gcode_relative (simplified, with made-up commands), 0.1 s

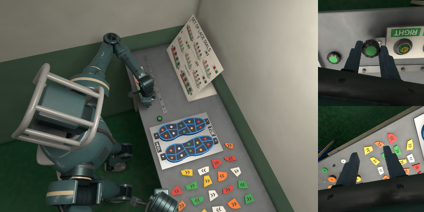R 350 -270 311, 0 0 -100, 0 100 0, 44. L 306 287 56, 1 0 -100, 1 100 0, 30. Base. Camera 317 -295 1156, 4 45 -89, 100 -4 3

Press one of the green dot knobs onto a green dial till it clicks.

T2 G91 G1 X-0.1 Y20.2 Z5.1 A0.2 B0.3 C0.0 S17.2
